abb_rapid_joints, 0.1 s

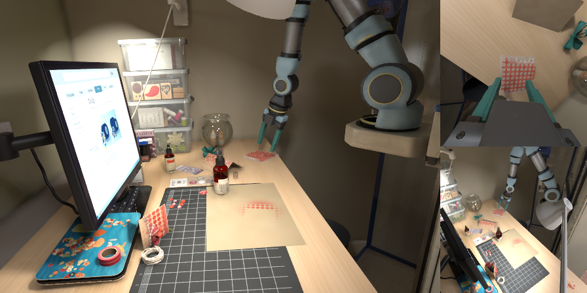R joints 88 28 -3 143 -11 -10 -80, 161 -526 57, 1 -32 -95, 3 -95 32, 51. Torso joints 614. Camera 953 97 387, -63 -71 -31, -74 68 -5
MoveAbsJ [87.5,27.6,-3.1,143.0,-11.4,-9.5,-80.4], vmax, fine, tool0;
g_MoveTo 50.7;
Set_torso [614.4];

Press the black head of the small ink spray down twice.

MoveAbsJ [84.8,25.3,-1.8,139.0,-10.0,-1.2,-78.4], vmax, fine, tool0;
g_MoveTo 15.2;
